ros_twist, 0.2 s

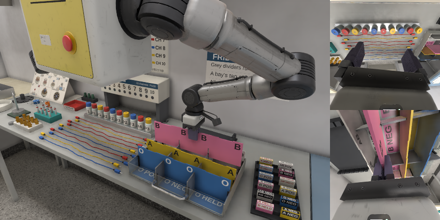R 312 -157 149, 0 -3 -100, -100 -9 0, 4. L 393 369 310, 6 -6 -100, -6 -100 5, 94. Base. Camera -354 -528 609, 72 56 -41, 61 -79 -1

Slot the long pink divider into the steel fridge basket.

right_twist: {linear: {x: 0.001, y: 0.009, z: -0.042}, angular: {x: 0.00, y: 0.00, z: 0.00}}
right_gripper: {position: 0.000}
left_twist: {linear: {x: 0.000, y: 0.000, z: 0.000}, angular: {x: 0.00, y: 0.00, z: 0.00}}
left_gripper: {position: 0.094}
cmd_vel: {linear: {x: 0.000, y: 0.000}, angular: {z: 0.00}}
